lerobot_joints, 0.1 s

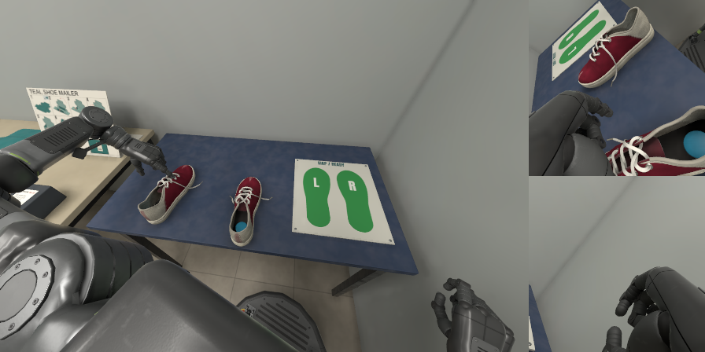R joints -42 12 8 138 -94 -3 107, 333 -265 133, 84 -1 -54, 54 1 84, 5, tips 18 32 107, 18 61 108, 6 43 74, -10 40 66, -21 39 59. L joints 108 101 -111 76 125 -86 -97, 268 594 139, -1 2 -100, -37 93 2, 72, tips 15 12 123, 15 -106 123, 6 -44 74, -10 -40 66, -21 -39 59. Torso joints 275. Base. Head 29 46. Camera 85 41 603, 57 33 -75, 48 -88 -2
{"right_j1.pos": -42.1, "right_j2.pos": 11.7, "right_j3.pos": 8.5, "right_j4.pos": 137.8, "right_j5.pos": -93.6, "right_j6.pos": -3.4, "right_j7.pos": 107.3, "right_grip.pos": 5, "right_thumb_x.pos": 17.8, "right_thumb_y.pos": 32.3, "right_thumb_z.pos": 106.7, "right_index_x.pos": 18.3, "right_index_y.pos": 61.2, "right_index_z.pos": 107.6, "right_middle_x.pos": 6.1, "right_middle_y.pos": 43.3, "right_middle_z.pos": 74.1, "right_ring_x.pos": -9.6, "right_ring_y.pos": 40.2, "right_ring_z.pos": 66.0, "right_little_x.pos": -21.5, "right_little_y.pos": 39.0, "right_little_z.pos": 59.3, "left_j1.pos": 107.8, "left_j2.pos": 101.4, "left_j3.pos": -111.1, "left_j4.pos": 76.2, "left_j5.pos": 124.5, "left_j6.pos": -85.9, "left_j7.pos": -96.6, "left_grip.pos": 75, "left_thumb_x.pos": 14.7, "left_thumb_y.pos": 12.3, "left_thumb_z.pos": 122.9, "left_index_x.pos": 14.8, "left_index_y.pos": -105.6, "left_index_z.pos": 123.4, "left_middle_x.pos": 6.0, "left_middle_y.pos": -43.7, "left_middle_z.pos": 74.2, "left_ring_x.pos": -10.0, "left_ring_y.pos": -40.0, "left_ring_z.pos": 66.1, "left_little_x.pos": -21.3, "left_little_y.pos": -38.8, "left_little_z.pos": 59.4, "t1.pos": 275.1, "forward.pos": 0.0, "left.pos": 0.0, "turn_left.pos": 0.0, "pan.pos": 28.6, "tilt.pos": 45.8}

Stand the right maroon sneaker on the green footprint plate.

{"right_j1.pos": -42.2, "right_j2.pos": 11.8, "right_j3.pos": 8.5, "right_j4.pos": 137.8, "right_j5.pos": -93.6, "right_j6.pos": -3.5, "right_j7.pos": 107.4, "right_grip.pos": 5, "right_thumb_x.pos": 17.8, "right_thumb_y.pos": 32.4, "right_thumb_z.pos": 106.7, "right_index_x.pos": 18.5, "right_index_y.pos": 60.9, "right_index_z.pos": 107.5, "right_middle_x.pos": 5.7, "right_middle_y.pos": 43.4, "right_middle_z.pos": 73.8, "right_ring_x.pos": -9.6, "right_ring_y.pos": 40.1, "right_ring_z.pos": 66.0, "right_little_x.pos": -21.3, "right_little_y.pos": 38.6, "right_little_z.pos": 59.8, "left_j1.pos": 107.2, "left_j2.pos": 97.9, "left_j3.pos": -112.3, "left_j4.pos": 72.1, "left_j5.pos": 126.7, "left_j6.pos": -89.4, "left_j7.pos": -103.1, "left_grip.pos": 75, "left_thumb_x.pos": 15.0, "left_thumb_y.pos": 12.6, "left_thumb_z.pos": 122.4, "left_index_x.pos": 14.8, "left_index_y.pos": -105.8, "left_index_z.pos": 123.3, "left_middle_x.pos": 6.0, "left_middle_y.pos": -44.3, "left_middle_z.pos": 74.8, "left_ring_x.pos": -10.1, "left_ring_y.pos": -39.9, "left_ring_z.pos": 66.0, "left_little_x.pos": -21.1, "left_little_y.pos": -38.8, "left_little_z.pos": 59.4, "t1.pos": 275.1, "forward.pos": 0.0, "left.pos": -0.2, "turn_left.pos": 0.0, "pan.pos": 28.5, "tilt.pos": 45.8}
